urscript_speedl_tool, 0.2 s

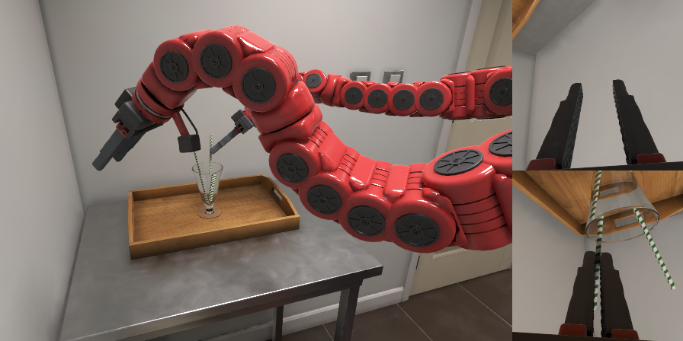R -116 344 949, -76 65 -8, -7 -20 -98, 5. L -243 214 539, -66 71 26, -37 0 -93, 32. Camera 548, 1 40 92, 100 -1 0

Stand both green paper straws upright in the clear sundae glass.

speedl(in_tool([0.000, 0.000, 0.000, 0.00, 0.00, 0.00]), a=5) # right
rq_move(152) # right
speedl(in_tool([0.000, 0.000, 0.000, 0.00, 0.00, 0.00]), a=5) # left
rq_move(152) # left
